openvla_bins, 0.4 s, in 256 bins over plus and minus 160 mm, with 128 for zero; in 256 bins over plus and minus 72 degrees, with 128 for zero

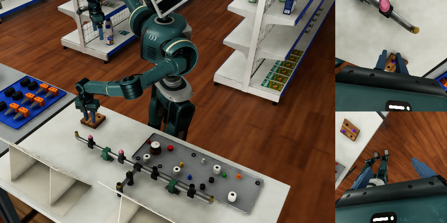R -390 -442 1913, -1 76 65, -44 -59 68, 110. L -397 37 1746, 0 76 65, -97 -15 17, 25. Base. Camera 2127, 1 -76 -65

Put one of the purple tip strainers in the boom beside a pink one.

128 128 128 128 128 128 255 121 115 189 128 128 128 58 128 128 128
